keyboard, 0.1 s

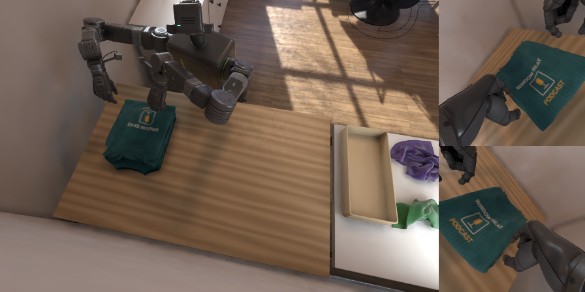R -499 871 637, 1 99 13, 8 13 -99, 18, tips 15 24 124, 15 70 125, 6 44 74, -10 40 66, -21 39 59. L -283 871 591, 6 99 12, 51 -13 85, 18, tips 15 -24 124, 15 -69 126, 6 -44 75, -10 -40 66, -21 -39 60. Base. Camera 1070, -1 92 40, 100 1 0

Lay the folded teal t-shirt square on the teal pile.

R> a2 r4 s9 x1 L> a2 r4 s9 x1
